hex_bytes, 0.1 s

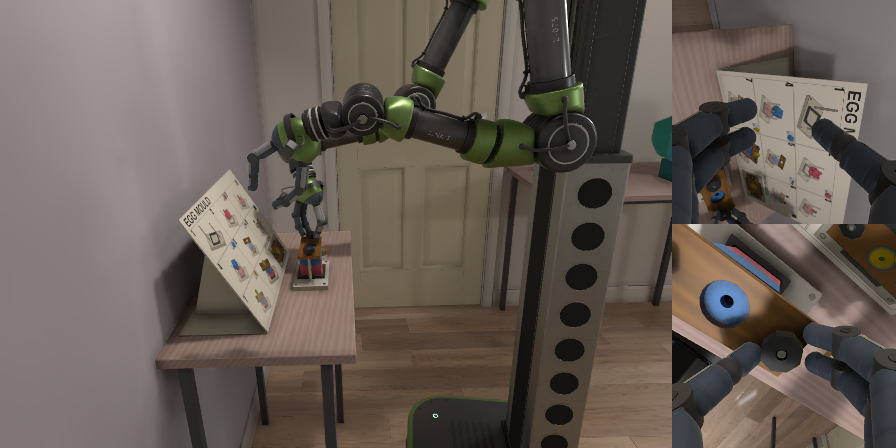R -88 449 1160, -1 100 0, -67 -1 75, 30, tips 0 -25 145, 12 22 146, -12 22 146. L -138 234 821, -55 83 5, -82 -55 16, 39, tips 0 29 146, 12 -27 147, -12 -27 147. Camera 1362, -1 35 94, 100 4 0

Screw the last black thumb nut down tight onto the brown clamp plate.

8047F480780180376BCBC8007C87F88007EC7F58007EC7FB8067FF800800800800B09800800800800800800800800800
